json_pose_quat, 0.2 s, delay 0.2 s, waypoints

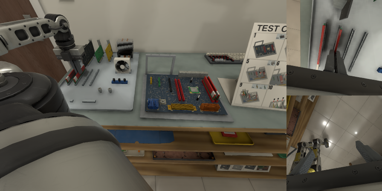R 334 -439 272, 0 0 -100, 0 -100 0, 110. L 214 651 43, 0 -1 -100, 71 -71 1, 4. Base. Head 46 45. Camera 96 59 374, 49 51 -70, 72 -69 0
{"right": {"position": [0.334, -0.439, 0.272], "rotation": [0.000, 1.000, 0.000, 0.000], "gripper": 0.110}, "left": {"position": [0.214, 0.651, 0.043], "rotation": [0.003, 0.924, 0.382, 0.000], "gripper": 0.004}, "base": [0.000, 0.000, 0.000], "head": [0.809, 0.779]}

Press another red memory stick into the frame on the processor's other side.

{"right": {"position": [0.333, -0.439, 0.272]}, "left": {"position": [0.220, 0.643, 0.061], "rotation": [0.003, 0.926, 0.378, 0.000], "gripper": 0.000}, "head": [0.807, 0.779]}
